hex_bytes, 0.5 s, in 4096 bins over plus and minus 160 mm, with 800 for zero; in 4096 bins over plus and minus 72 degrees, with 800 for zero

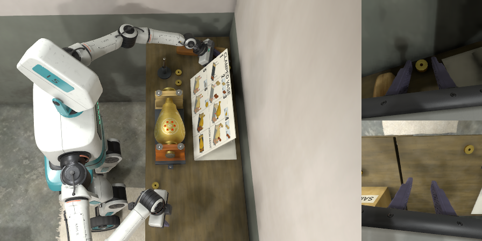R -29 1591 309, 19 98 -2, 13 0 99, 46. L 260 1738 1096, 75 65 -12, -16 -1 -99, 49. Base. Camera 1769, 2 91 41, 100 -2 0

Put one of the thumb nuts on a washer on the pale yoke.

800800800800800800A337997F48528067FE7F6EDA800800800
